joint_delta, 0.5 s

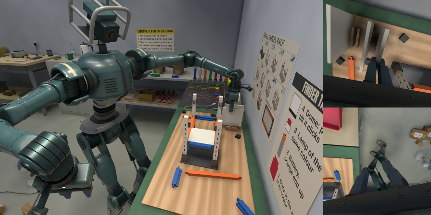R joints 88 69 -81 77 -76 110 -120, 423 -442 238, -27 23 -94, -74 -67 5, 41. L joints 95 50 -110 58 -78 78 -155, 558 443 140, 0 0 -100, 33 -94 0, 7. Torso joints 422. Base. Camera 799 -570 645, -54 72 -45, 81 59 -3

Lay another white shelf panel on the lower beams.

L522505506507498525503494 B500500500
